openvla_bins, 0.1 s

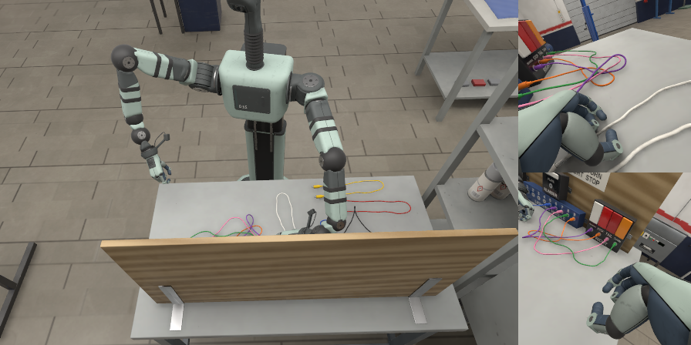R -359 22 1357, 45 51 74, 5 81 -59, 10, tips 14 24 91, 14 55 92, 5 37 62, -8 34 55. L 106 248 1360, -10 11 99, 97 -19 12, 9, tips 15 -24 90, 14 -55 92, 5 -36 62, -8 -33 55. Base. Camera 1247, -3 -59 -81

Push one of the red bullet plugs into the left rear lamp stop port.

128 128 128 128 128 128 33 128 128 128 128 128 128 128 128 128 128 128 128 128 128 128 128 128 128 11 128 127 128 129 129 128 128 128 128 128 128 128 128 128 128
